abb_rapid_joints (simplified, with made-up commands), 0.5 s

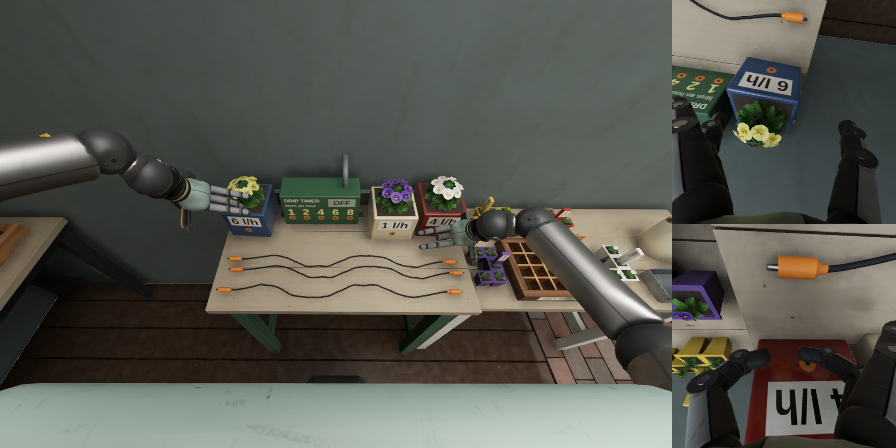R joints 21 47 -28 83 -52 -37 -16, 598 -377 880, 42 4 -90, -11 99 -1, 28, tips 0 -24 129, 23 103 129, 0 22 130, -23 102 129. L joints 100 63 -118 106 -49 -13 41, 590 341 1045, 41 -8 -91, -1 100 -9, 126, tips 0 75 145, 23 -101 131, 0 -73 146, -23 -98 133. Torso joints 890. Base. Head 0 54. Camera 128 0 1607, 58 0 -81, 0 -100 0
T_ROB_R: MoveAbsJ [21.2,46.7,-28.1,83.5,-52.1,-37.0,-16.2], v10, fine, tool0;
T_ROB_R: g_MoveTo 27.6;
T_ROB_R: Set_thumb [0.0,-23.7,128.9];
T_ROB_R: Set_index [23.0,102.8,129.0];
T_ROB_R: Set_middle [0.0,21.6,130.4];
T_ROB_R: Set_ring [-23.0,102.1,129.2];
T_ROB_L: MoveAbsJ [100.4,63.0,-118.0,106.2,-49.1,-13.3,40.7], v10, fine, tool0;
T_ROB_L: g_MoveTo 126.1;
T_ROB_L: Set_thumb [0.0,75.3,144.9];
T_ROB_L: Set_index [23.0,-100.8,130.8];
T_ROB_L: Set_middle [0.0,-73.5,146.4];
T_ROB_L: Set_ring [-23.0,-98.4,132.9];
Set_torso [890.3];
Set_base [0.0,0.0,0.0];
Set_head [0.1,54.0];

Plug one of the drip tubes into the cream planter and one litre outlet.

T_ROB_R: MoveAbsJ [14.9,47.6,-24.9,90.7,-52.0,-43.7,-2.6], v80, fine, tool0;
T_ROB_R: g_MoveTo 28.1;
T_ROB_R: Set_thumb [0.0,-23.9,129.6];
T_ROB_R: Set_index [23.0,102.2,128.6];
T_ROB_R: Set_middle [0.0,22.2,130.2];
T_ROB_R: Set_ring [-23.0,101.9,129.0];
T_ROB_L: MoveAbsJ [97.2,62.2,-118.6,109.0,-50.1,-20.2,53.2], v80, fine, tool0;
T_ROB_L: g_MoveTo 95.2;
T_ROB_L: Set_thumb [0.0,57.6,145.2];
T_ROB_L: Set_index [23.0,-102.5,129.4];
T_ROB_L: Set_middle [0.0,-52.7,146.6];
T_ROB_L: Set_ring [-23.0,-102.4,128.8];
Set_torso [896.3];
Set_base [0.1,0.0,0.0];
Set_head [0.0,54.0];
